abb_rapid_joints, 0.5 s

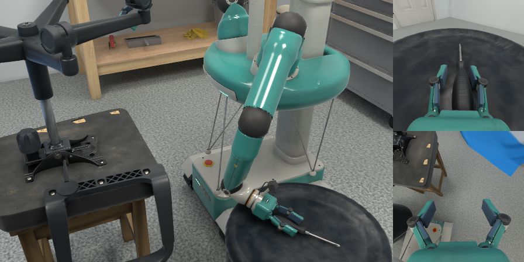R joints 19 2 137 104 5 40, 457 -299 807, 65 12 -75, 19 -98 1, 96. L joints 48 101 79 -103 89 12, 168 491 360, -57 76 -30, 80 60 0, 48. Torso joints 363. Camera 794 1208 1284, -32 -78 -53, -92 39 -1
T_ROB_R: MoveAbsJ [19.5,2.3,137.2,103.8,4.6,40.0], vmax, fine, tool0;
T_ROB_R: g_MoveTo 96.0;
T_ROB_L: MoveAbsJ [47.6,101.1,78.8,-102.8,88.9,11.9], vmax, fine, tool0;
T_ROB_L: g_MoveTo 48.4;
Set_torso [362.7];

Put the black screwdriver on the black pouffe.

T_ROB_R: MoveAbsJ [19.5,2.4,137.2,103.9,4.6,40.0], vmax, fine, tool0;
T_ROB_L: MoveAbsJ [46.8,98.2,83.7,-102.2,88.4,14.0], vmax, fine, tool0;
T_ROB_L: g_MoveTo 55.0;
